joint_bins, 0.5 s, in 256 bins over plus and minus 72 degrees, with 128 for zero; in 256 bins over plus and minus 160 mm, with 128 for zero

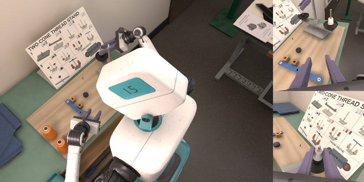R joints 18 26 21 92 -115 81 -49, 583 -348 155, 68 52 -52, 61 -79 0, 27. L joints 24 33 -42 131 -128 70 -5, 378 -16 144, 27 -70 -66, -93 -36 0, 42. Torso joints 394. Base. Camera -78 318 1334, 25 -41 -88, -84 -54 1

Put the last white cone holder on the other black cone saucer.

125 127 128 124 129 124 123 83 128 128 128 128 128 128 128 83 128 128 128 128
